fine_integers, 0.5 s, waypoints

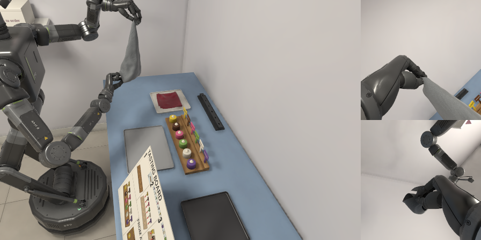R 465 17 1106, 90 44 3, -40 80 45, 0, tips 15 43 124, 25 48 125, 6 50 126, -10 43 56, -22 42 51. L 559 91 1377, 65 -27 -71, -65 28 -70, 0, tips 14 -40 125, 24 -48 125, 6 -49 125, -10 -43 56, -22 -42 51. Base. Camera 428 -1091 1770, 24 72 -66, 96 -26 7
46540,1726,110629,108,15886,7208,0,1523,4325,12438,2468,4825,12509,572,4953,12644,-1021,4312,5593,-2193,4163,5067,55911,9103,137733,-14188,21446,-8791,0,1372,-4019,12525,2385,-4772,12490,619,-4856,12521,-968,-4290,5588,-2182,-4206,5090,0,0,0

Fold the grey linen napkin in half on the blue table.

43660,923,114371,2325,18673,8866,56,2028,7832,10503,1752,3121,11665,425,3079,11425,-1030,4314,5552,-2154,4160,5068,58180,9215,136016,-12726,22782,-9304,0,2003,-7846,10513,1733,-3037,11576,366,-3195,11465,-977,-4312,5573,-2123,-4124,5148,23,23,2
